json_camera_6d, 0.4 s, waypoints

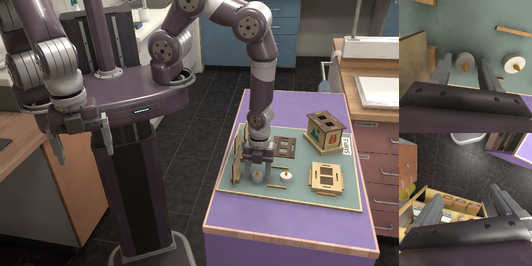R -254 44 768, 6 83 55, 96 -20 20, 94. L 192 136 1132, 6 84 54, 96 10 -26, 53. Base. Camera 773, -7 -84 -55
{"right": {"position": [-0.254, 0.044, 0.768], "rotation": [-0.276, -0.512, 0.813, 0.959, -0.203, 0.198], "gripper": 0.094}, "left": {"position": [0.192, 0.136, 1.132], "rotation": [0.277, -0.538, 0.796, 0.959, 0.104, -0.264], "gripper": 0.053}, "base": [0.000, 0.000, 0.000]}

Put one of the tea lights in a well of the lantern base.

{"right": {"position": [-0.255, 0.045, 0.768], "rotation": [-0.276, -0.511, 0.814, 0.959, -0.203, 0.197], "gripper": 0.094}, "left": {"position": [0.192, 0.137, 1.131], "rotation": [0.278, -0.538, 0.796, 0.959, 0.104, -0.265], "gripper": 0.033}, "base": [0.000, 0.000, -0.001]}
